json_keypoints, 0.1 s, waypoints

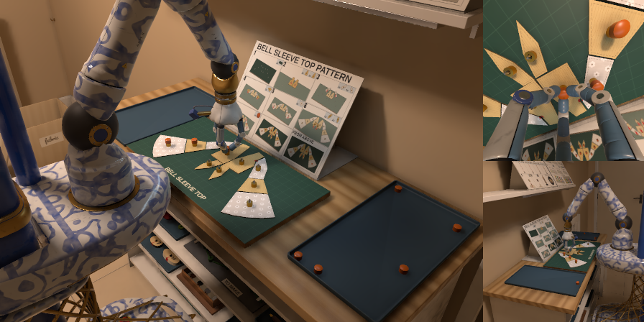R 448 32 47, 0 0 -100, 87 50 0, 12, tips 0 -14 146, 12 7 146, -12 7 145. Base. Camera -207 -798 693, 54 63 -55, 76 -65 0
{"arm": {"points": [447.5, 32.1, 167.3, 434.2, 23.9, 47.3, 461.7, 39.6, 47.3], "thumb": [0.0, -14.2, 145.6], "index": [12.2, 6.7, 145.7], "middle": [-11.6, 6.7, 145.5]}, "base": [0.0, 0.0, 0.000]}

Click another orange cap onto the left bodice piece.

{"arm": {"points": [447.2, 31.0, 159.4, 438.8, 26.1, 39.4, 456.2, 36.0, 39.5], "thumb": [0.0, 0.0, 138.4], "index": [-7.2, -3.7, 133.3], "middle": [6.3, -3.5, 134.4]}, "base": [0.0, -0.1, 0.000]}
